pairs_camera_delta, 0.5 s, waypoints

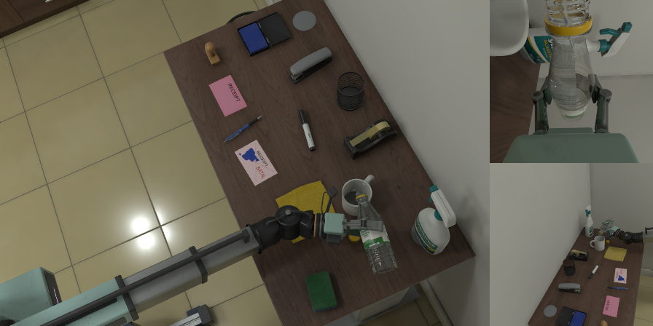R 339 171 1559, 98 6 -16, -13 -37 -92, 58. Camera 1668, -13 -37 -92

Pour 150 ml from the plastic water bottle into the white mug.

position x=+0 y=+0 z=+0 rotation rx=-0.1 ry=+0.0 rz=+0.0 grip=-10
